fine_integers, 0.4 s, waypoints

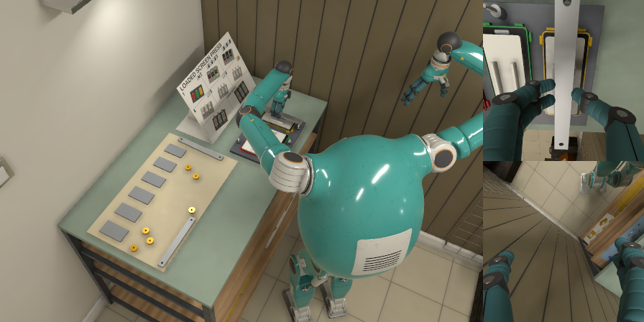R 267 -350 1153, 0 0 -100, 0 100 0, 126, tips 0 -75 146, 12 74 147, -12 74 147. L 570 89 878, -1 2 -100, 74 -67 -2, 20, tips 0 19 146, 12 -18 147, -12 -18 147. Base. Camera -711 571 2262, 60 -15 -79, -23 -97 0
26728,-34995,115286,-2,31415,-11,12610,0,-7490,14558,1152,7363,14674,-1151,7364,14674,56973,8864,87809,-28527,-12648,48,2003,0,1892,14571,1152,-1842,14683,-1151,-1801,14686,0,0,0

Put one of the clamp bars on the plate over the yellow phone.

26731,-35006,115305,-3,31415,-13,12610,0,-7487,14560,1151,7360,14675,-1152,7360,14675,56976,8871,86027,-28538,-12653,58,520,0,1179,14336,1152,-1290,14514,-1152,-1258,14535,2,-4,0
